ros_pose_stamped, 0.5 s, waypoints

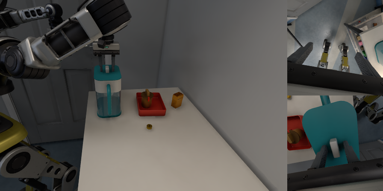R 350 -276 219, 0 0 -100, -64 77 0, 42. L 396 77 222, 0 0 -100, 0 -100 0, 110. Base. Camera -216 -724 501, 79 35 -51, 44 -89 7
right_pose: {position: {x: 0.3499, y: -0.2760, z: 0.2186}, orientation: {x: -0.340, y: 0.940, z: 0.000, w: 0.000}}
right_gripper: {position: 0.0420}
left_pose: {position: {x: 0.3964, y: 0.0766, z: 0.2220}, orientation: {x: 1.000, y: 0.000, z: 0.000, w: 0.000}}
left_gripper: {position: 0.1100}
base: {forward: 0.0000, left: 0.0000, turn_left: 0.000}

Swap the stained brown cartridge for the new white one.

right_pose: {position: {x: 0.3460, y: -0.2765, z: 0.2501}, orientation: {x: -0.346, y: 0.938, z: 0.001, w: 0.000}}
right_gripper: {position: 0.0424}
left_pose: {position: {x: 0.3961, y: 0.0766, z: 0.2221}, orientation: {x: 1.000, y: 0.000, z: 0.000, w: 0.000}}
